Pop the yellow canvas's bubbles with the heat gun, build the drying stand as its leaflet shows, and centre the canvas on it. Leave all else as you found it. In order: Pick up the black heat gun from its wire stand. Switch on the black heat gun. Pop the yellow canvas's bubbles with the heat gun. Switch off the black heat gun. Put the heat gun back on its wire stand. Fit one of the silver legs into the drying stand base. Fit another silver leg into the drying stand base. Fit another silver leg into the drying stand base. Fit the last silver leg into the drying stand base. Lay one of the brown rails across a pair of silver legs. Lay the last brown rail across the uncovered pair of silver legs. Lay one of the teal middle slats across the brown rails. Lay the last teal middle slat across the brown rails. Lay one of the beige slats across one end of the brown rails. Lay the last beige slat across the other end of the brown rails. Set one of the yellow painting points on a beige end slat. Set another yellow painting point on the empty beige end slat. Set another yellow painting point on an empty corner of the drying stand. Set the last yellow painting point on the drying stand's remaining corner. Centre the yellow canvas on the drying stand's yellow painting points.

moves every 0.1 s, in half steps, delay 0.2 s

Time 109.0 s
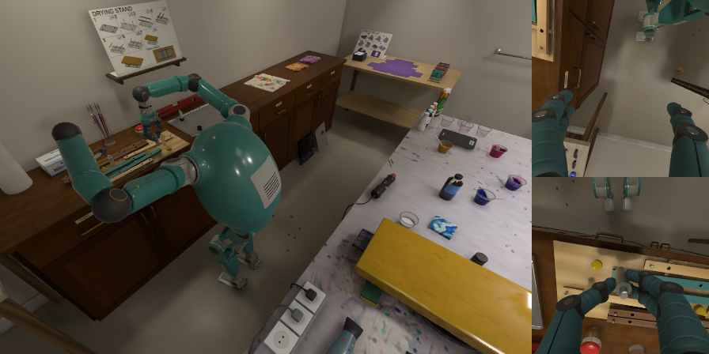C542 R360677534500600500455500411010t500487645i512514646m488513646e408632591 L349665418500600500589500455126t500575645i512426646m488426647e398630367

R548496591e569504568
R550502592e574508565
R551502590
R551504590
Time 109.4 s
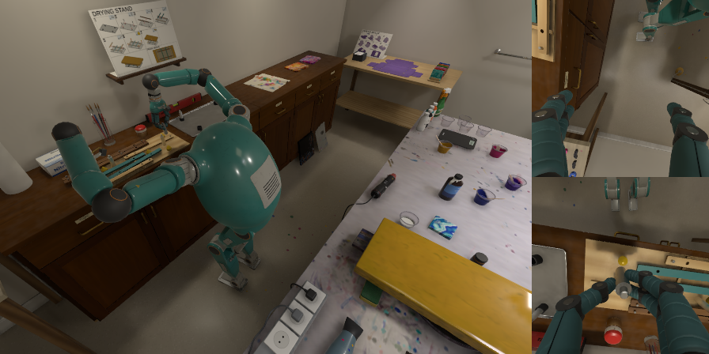C542 R369675551500600500455500411010t500487645i512514646m488513646e422633605 L349665419500600500589500455126t500575645i512426646m488426647e398629367

R548504591
R548502591
R548502591
R549508589e586508527
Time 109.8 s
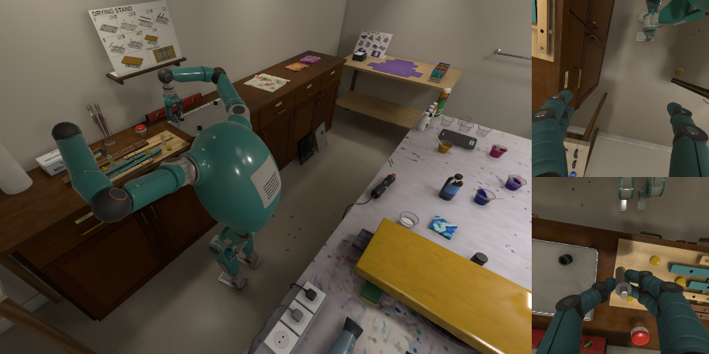C542 R381676574500600500455500411010t500487645i512514646m488513646e441636616 L349665419500600500589500455126t500575645i512426646m488426647e398629367

R544532578e577512520
R535554563e564516515
R524562543
R514556526
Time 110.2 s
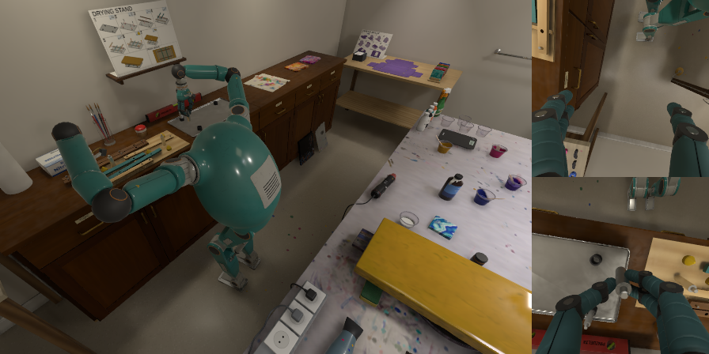C542 R390683591500600500455500411010t500487645i512514646m488513646e458639621 L349665419500600500589500455126t500575645i512426646m488426647e398630367

R505532512
R501510502
hold
hold
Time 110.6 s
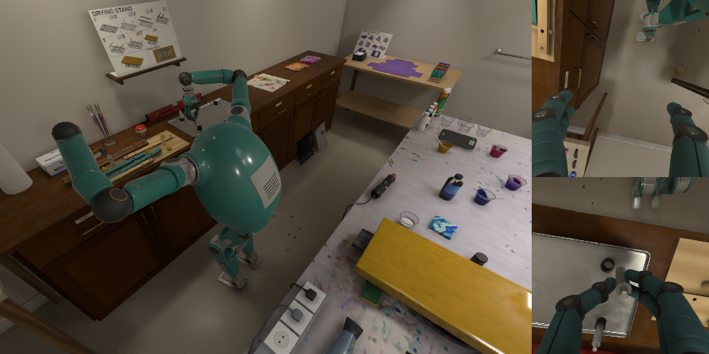C542 R392691595500600500455500411010t500487645i512514646m488513646e462641622 L349665419500600500589500455126t500575645i512426646m488426647e398630367

hold
hold
hold
R510506517496500501500
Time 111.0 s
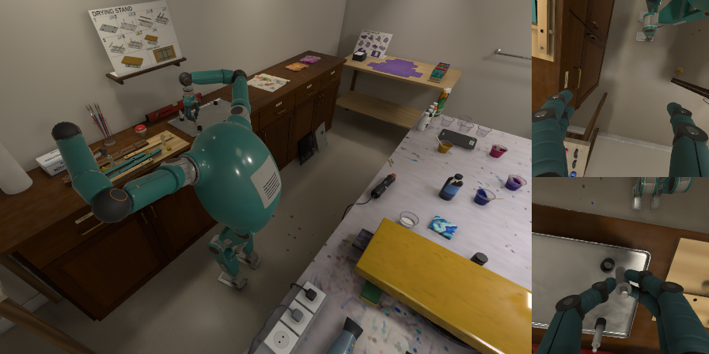C542 R392691595500600500455500411010t500487645i512514646m488513646e461641622 L349665419500600500589500455126t500575645i512426646m488426647e398630367

R518514534491500502500
R520518534491500504500
R514518524493500502500
R509516513
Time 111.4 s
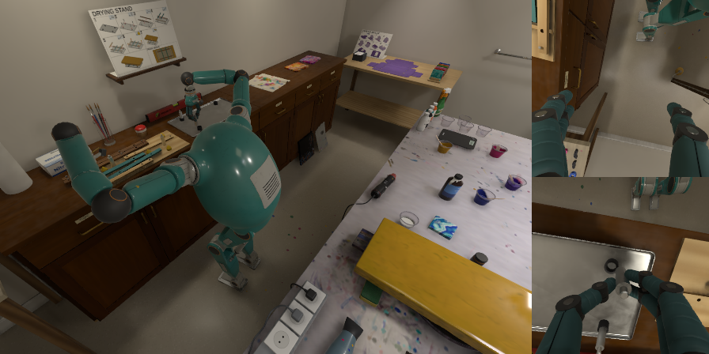C542 R395693600498600495455495411010t500487645i512514646m488513646e468642622 L349665419500600500589500455126t500575645i512426646m488426647e398630367

R503514505
R500516500
R500518500
R500518500
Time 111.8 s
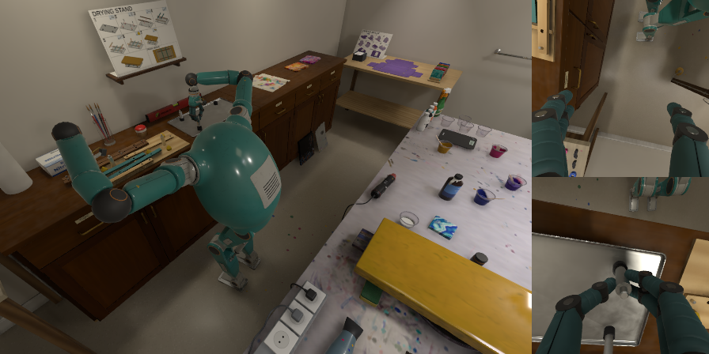C542 R396697602498600494455494411010t500487645i512514646m488513646e470643622 L349665419500600500589500455126t500575645i512426646m488426647e398630367

R500518500
R500518500
R500516500
hold
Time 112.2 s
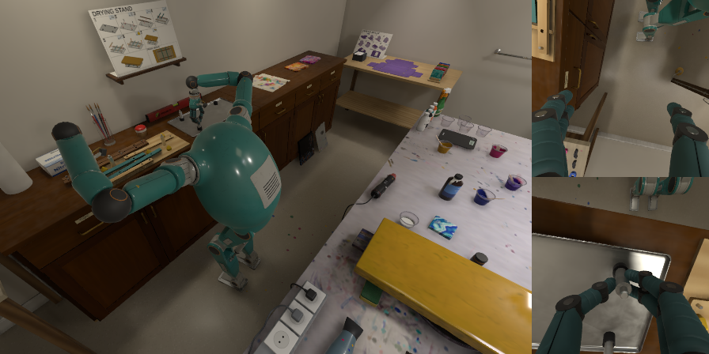C542 R396701602498600494455494411010t500487645i512514647m488513646e470644623 L349665419500600500589500455126t500575645i512426646m488426647e398630367

R500502500
hold
hold
Rt500506498i500494498m500495499
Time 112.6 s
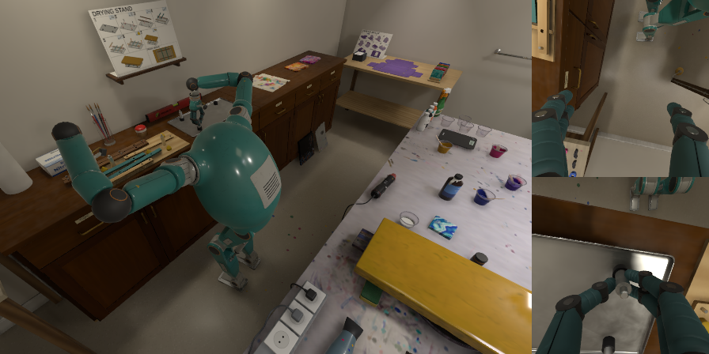C542 R396702602498600494455494411010t500487645i512514647m488513646e470644623 L349665419500600500589500455126t500575645i512426646m488426647e398630367

Rt500499500i500499500m500499500
Rt500499500i500502500m500501500
Rt500498500i500503500m500503500
Rt500497500i500504500m500504500
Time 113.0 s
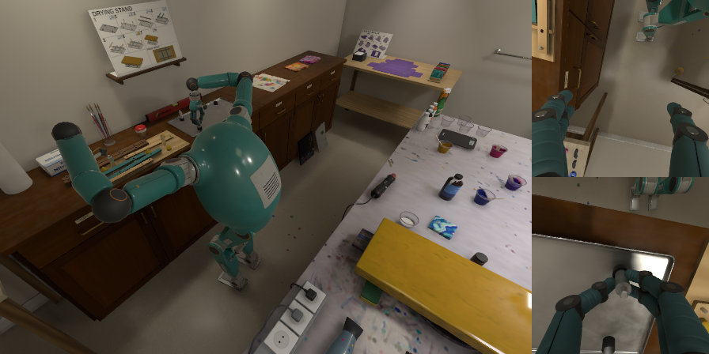C542 R396702602498600494455494411012t500485645i512514647m488513646e470644623 L349665419500600500589500455126t500575645i512426646m488426647e398630367

Rt500492500i500508500m500509500
Rt500490500i500509500m500511500
Rt500492500m500508500
hold
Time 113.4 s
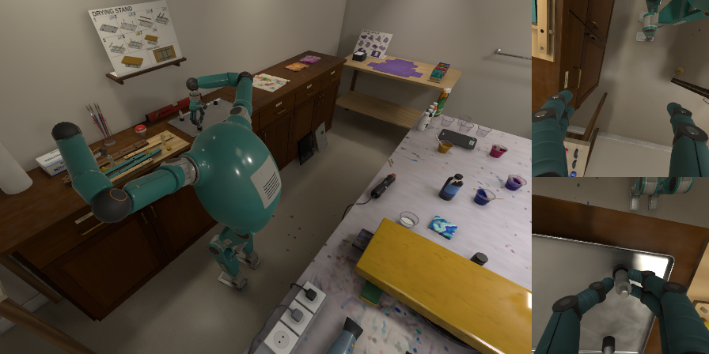C542 R396702602498600494455494411024t500480645i512520647m488520646e470644623 L349665419500600500589500455126t500575645i512426646m488426647e398630367

Rt500498500
hold
hold
R500486500
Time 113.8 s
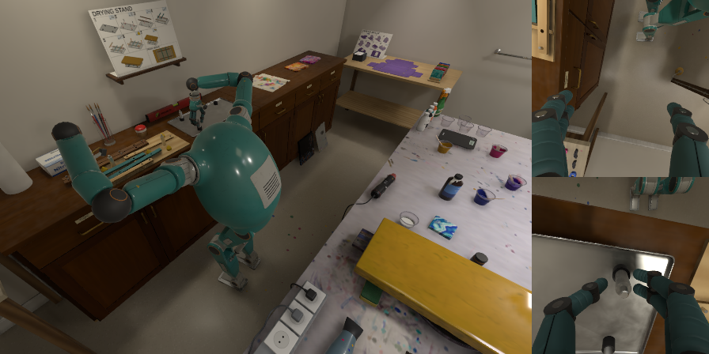C542 R396702602498600494455494411036t500473645i512526647m488526646e470644623 L349665419500600500589500455126t500575645i512426646m488426647e398630367

R500460500
R497438497
R490428489
R474438474
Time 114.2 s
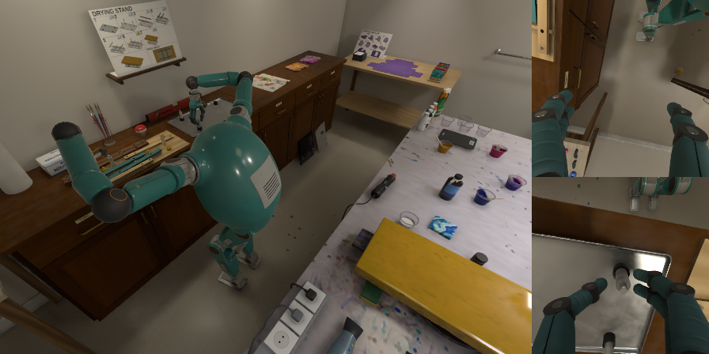C542 R396694602498600494455494411036t500473646i512526647m488526646e470643622 L349665419500600500589500455126t500575645i512426646m488426647e398630367

R453460452502500501500e436484493
R438482436502500499500e418488491
R434494429502500499500
R434504429502500499500
